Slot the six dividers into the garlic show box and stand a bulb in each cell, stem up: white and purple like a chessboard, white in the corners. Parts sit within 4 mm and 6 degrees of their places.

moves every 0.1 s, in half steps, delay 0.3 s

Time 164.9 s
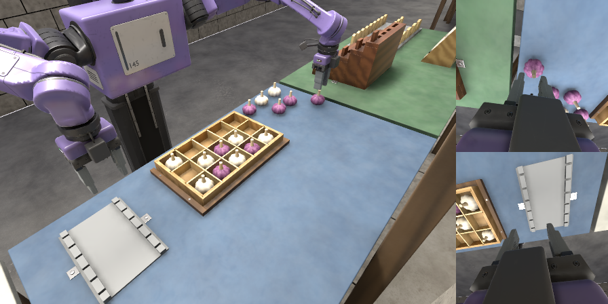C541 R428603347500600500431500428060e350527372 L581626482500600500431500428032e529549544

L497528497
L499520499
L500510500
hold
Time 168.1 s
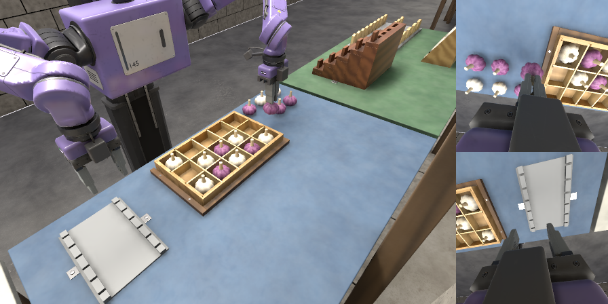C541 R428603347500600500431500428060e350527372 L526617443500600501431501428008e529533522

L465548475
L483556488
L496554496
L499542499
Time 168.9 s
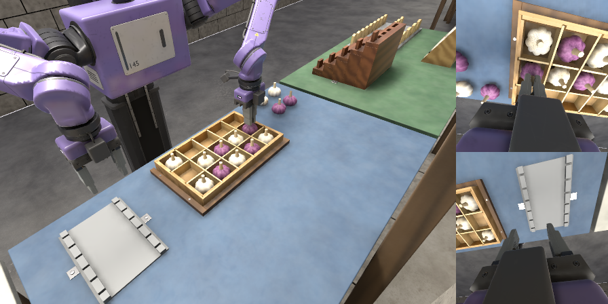C541 R428603347500600500431500428060e350527372 L510629432500600500431500427008e528533503

hold
hold
hold
hold
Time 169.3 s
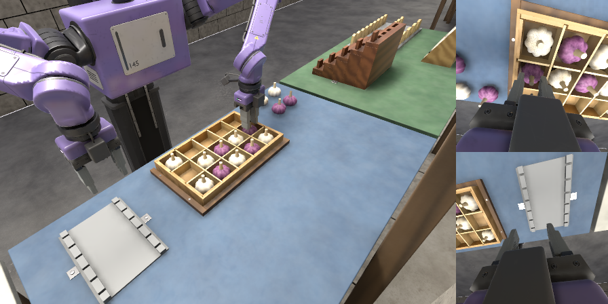C541 R428603347500600500431500428060e350527372 L510631432500600500431500428032e528534502

L499484501e503498511
L501468507
L502454537
L506452569
L506464602e505490615
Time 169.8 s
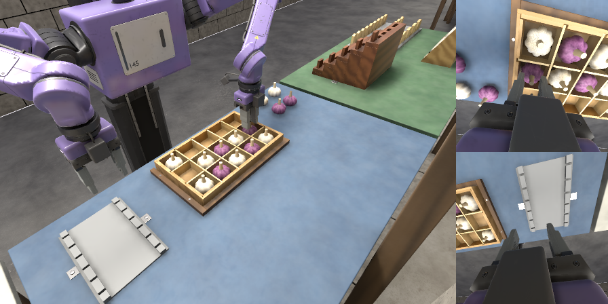C541 R428603347500600500431500428060e350527372 L510630432500600500431500428032e528534502

L507480620e504506632
L507496623e501524637
L506504616
L503510596
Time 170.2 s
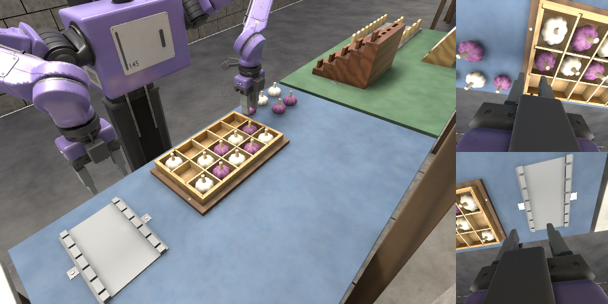C541 R428603347500600500431500428060e350527372 L511622444500600500431500428032e528531515

L502514578
L502516551
L501518530
hold
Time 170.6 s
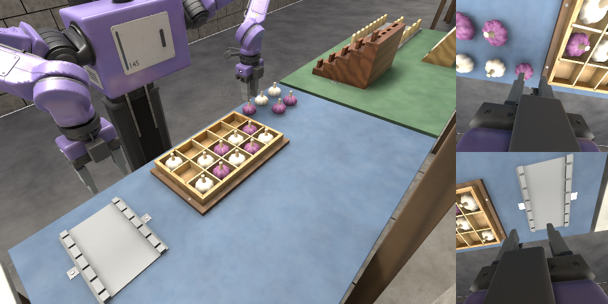C541 R428603347500600500431500428060e350527372 L512623463500600499431499428032e527536538

hold
hold
hold
L499508501
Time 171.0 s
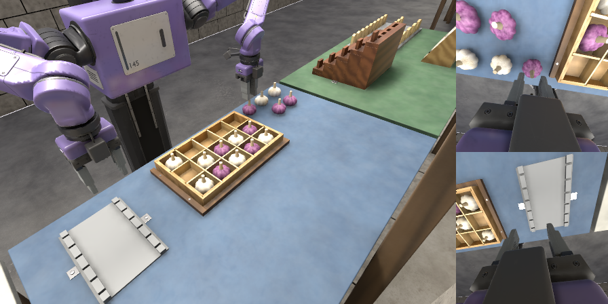C541 R428603347500600500431500428060e350527372 L512625468500600500431500428032e526540546

L500518500
L499528499
L500532497
L499528499
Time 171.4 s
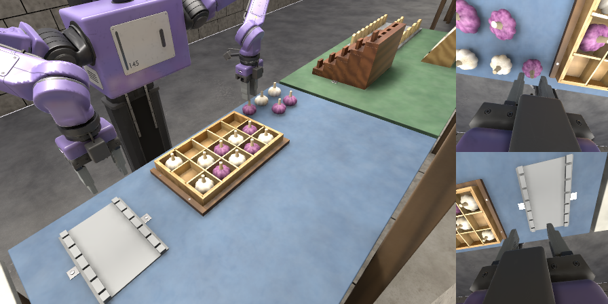C541 R428603347500600500431500428060e350527372 L512626469500600500431500428032e526540545

L500520500
hold
L500504500
hold
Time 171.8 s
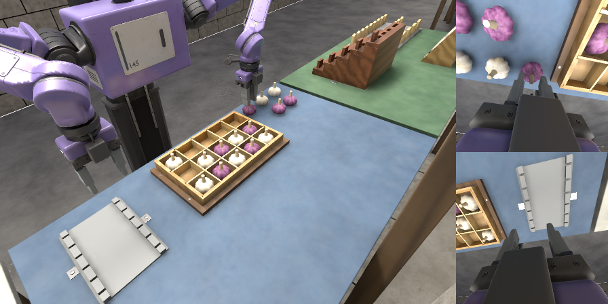C541 R428603347500600500431500428060e350527372 L512631468500600501431500428032e528541543

L500500500500500500475
hold
hold
hold
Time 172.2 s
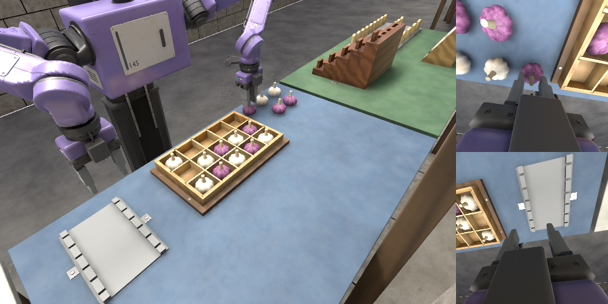C541 R428603347500600500431500428060e350527372 L512632468500600500431500428032e528541542

hold
L500500500500500500497
L500498500500500500504
L500484500e498506513
L497464497e495500518
L488436484e493480504
L472418465e491448476
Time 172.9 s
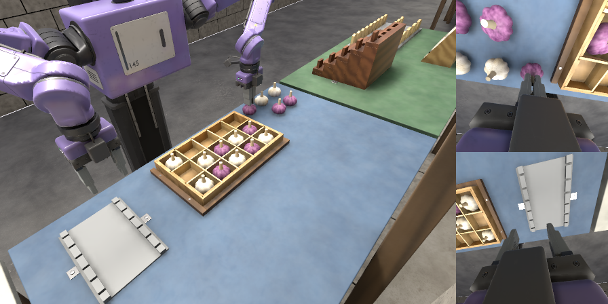C541 R428603347500600500431500428060e350527372 L512632468500600500431500428008e528541542

L449428438500500500500e495426428
L431452414e495422385
L419478398e493432357
L415492393e486450350
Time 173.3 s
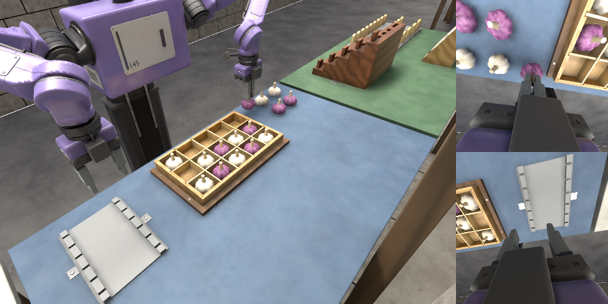C541 R428603347500600500431500428060e350527372 L510623466500600500431500427008e527538542

L412500393e478466352
L412500393e469478358
L412500393e462490365
L410500392e455496372
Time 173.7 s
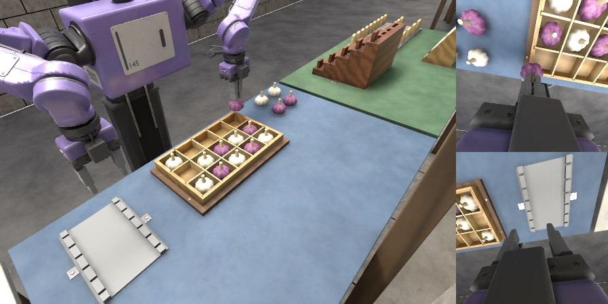C541 R428603346500600500431500428060e350527372 L497617450501600501431501427008e525525520

L413502392e448504379
L415502393e440510385
L420506399e440518397
L427514409e444524410
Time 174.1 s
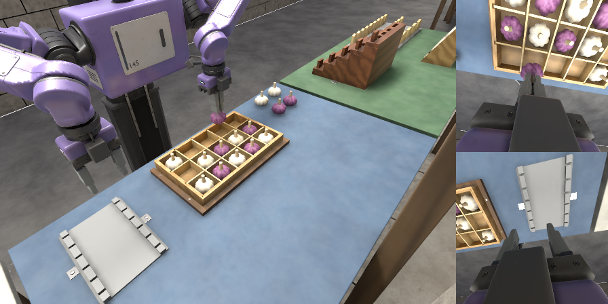C541 R428603347500600500431500428060e350527372 L482617431500600501431501427008e519522495

L442528428e454530425
L459540448e466534441
L479554470e481534460
L493560487e492532472
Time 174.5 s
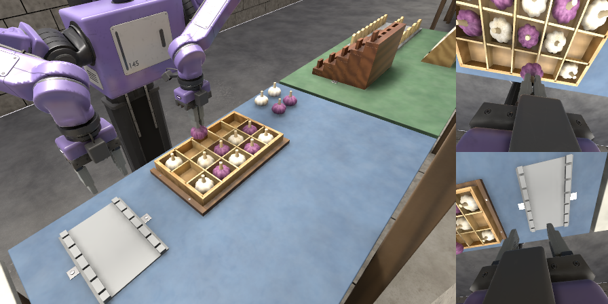C541 R428603347500600500431500428060e350527372 L468618413500600501431501428008e508524476

L500552497e499526482
L501536499
L503520500
L500510500500500500524
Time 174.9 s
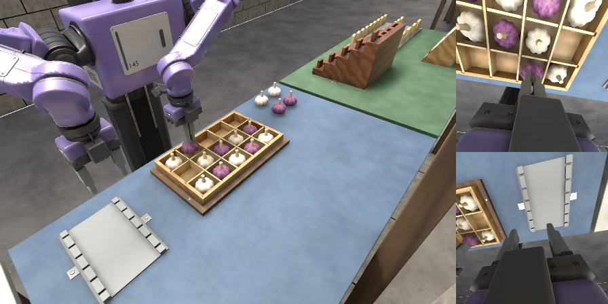C541 R428603347500600500431500428060e350527372 L462626407500600500431500428008e503530467

hold
hold
hold
hold
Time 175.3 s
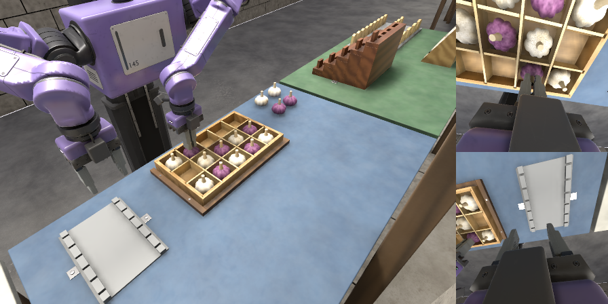C541 R428603347500600500431500428060e350527372 L462631406500600500431500427023e504533466

hold
L501484501
L507468507
L525454532
L548454562e544462569
L569466586e560466589
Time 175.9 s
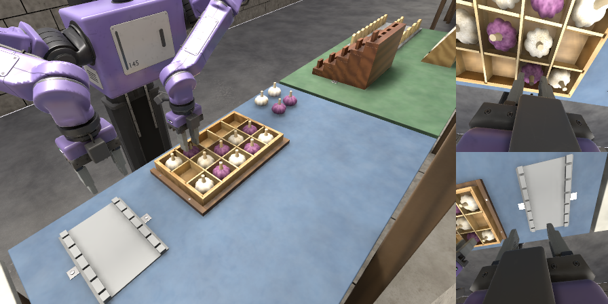C541 R428603347500600500431500428060e350527372 L462630406500600500431500427032e503532466

L581482599e566476600
L587492605e563482609
L588498607e558490616
L585500607e552498621
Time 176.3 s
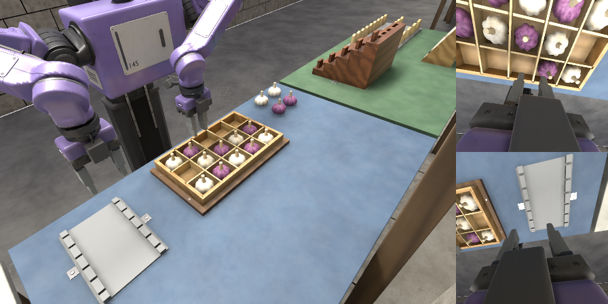C541 R428603347500600500431500428060e350527372 L471623417500600499431499428032e510526476

L585502607501500499500e547506627
L587502608e538512635
L587502608e529522641
L587500608e519532648
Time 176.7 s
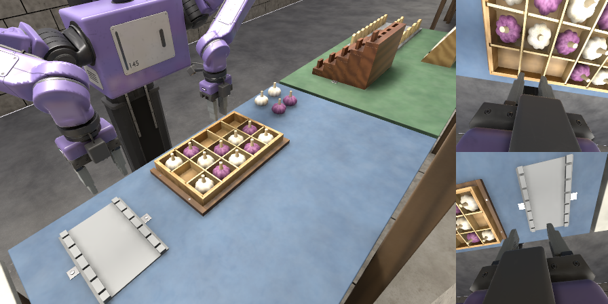C541 R428603347500600500431500428060e350527372 L486622435499600499431499427032e520524496

L585500607e509544654
L587500608e496560658
L585502607e484580659
L583504604e471604652
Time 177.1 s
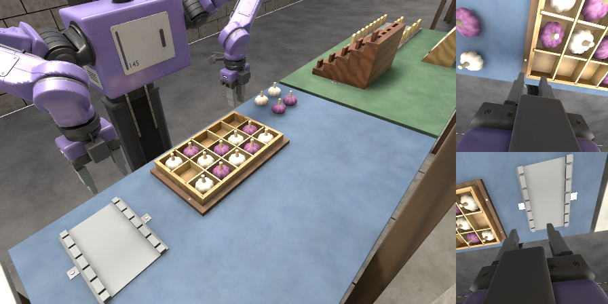C541 R428603347500600500431500428060e350527372 L501622454500600499431499427032e526527521

L576506596e462638639
L563510581
L551516565e456662575
L534520545e464614543
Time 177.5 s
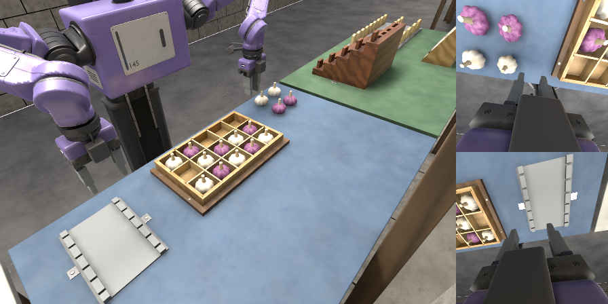C541 R428603347500600500431500428060e350528372 L516622472500600499431499427032e524541550

L523520530e475554523
L511514514e490518510
Le499502501
hold
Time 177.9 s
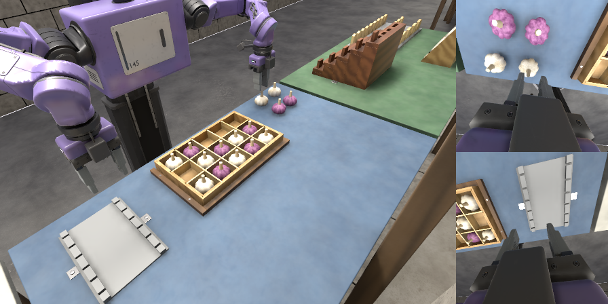C541 R428603347500600500431500428060e350527372 L525624483499600499431499428032e517568566

hold
L500508503
L499518501
L499528501
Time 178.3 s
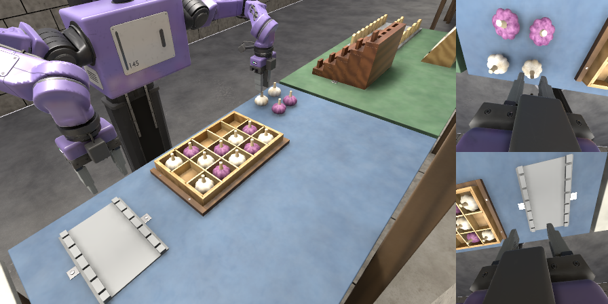C541 R428603347500600500431500428060e350527372 L525626484500600500431500428032e515571567

L500532500
L500528500
L500520500
hold
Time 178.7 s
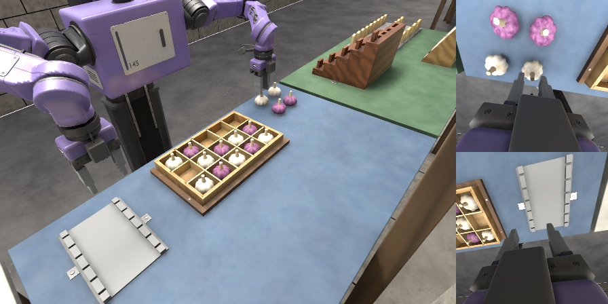C541 R428603347500600500431500428060e350527372 L525629484500600500431500427032e515571567

L499504501
hold
hold
hold
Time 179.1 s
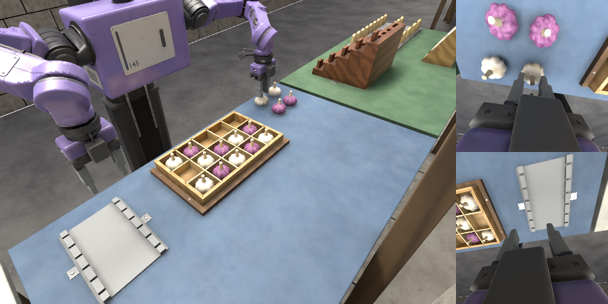C541 R428603347500600500431500428060e350527372 L525632484500600500431500427032e516570567

L500500500500500500475
hold
hold
L500500500500500500497
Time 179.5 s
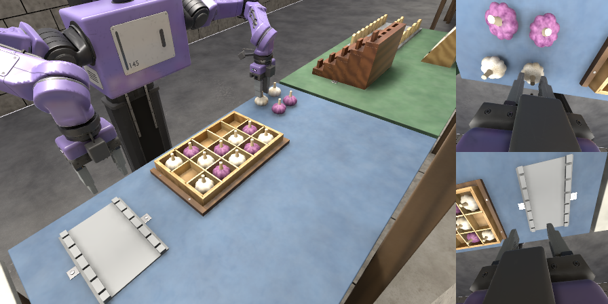C541 R428603347500600500431500428060e350527372 L525632484500600500431500427027e515571567

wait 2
L500498500
L500486500
L499468499
L490440487
L479420473
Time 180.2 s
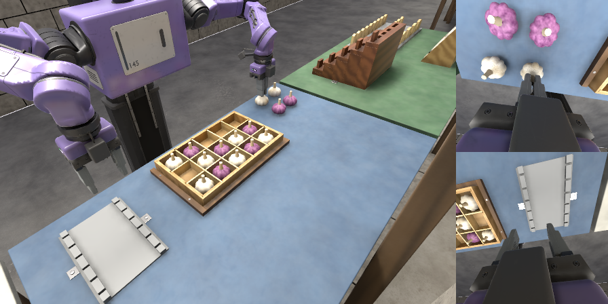C541 R428603347500600500431500428060e350527372 L525632484500600500431500427008e515571567

L459426445e545378446
L439448422e551346412
L426474405e547334375
L419490398
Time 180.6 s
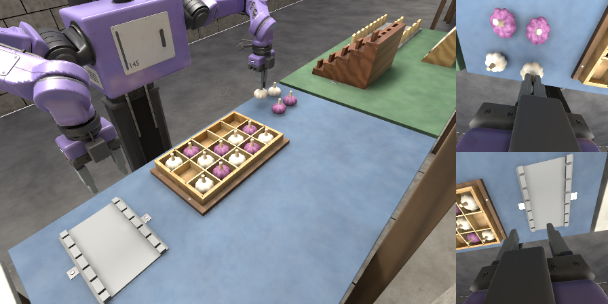C541 R428603347500600500431500428060e350527372 L523622481500600500431500427008e517567566

L419498398
L419500398
L419500398e499440351
L419500398e491460354
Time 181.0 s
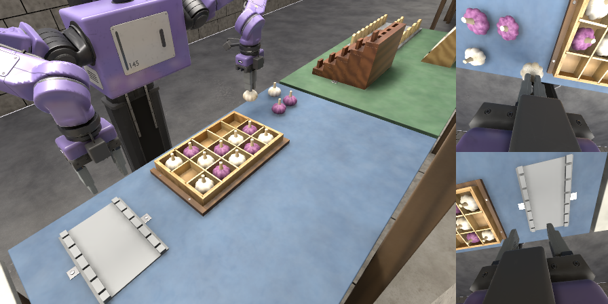C541 R428603347500600500431500428060e350527372 L511617465501600501431501427008e525539547

L417500396e483472361
L417500396e473480365
L417502396e466488372
L420504399e459496379
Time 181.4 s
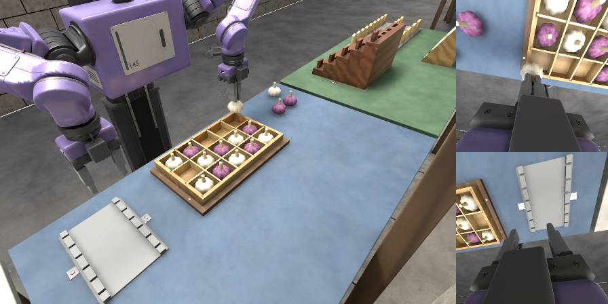C541 R428603347500600500431500428060e350527372 L497617448501600501431501427008e526526520

L427508406e459504393
L437516419e461512407
L453530440
L468544458
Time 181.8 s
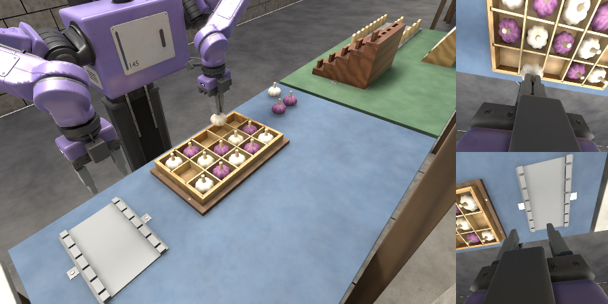C541 R428603347500600500431500428060e350527372 L482617430501600501431501427008e520523496

L485552478
L495556491
L500546497
L501534499e506520489
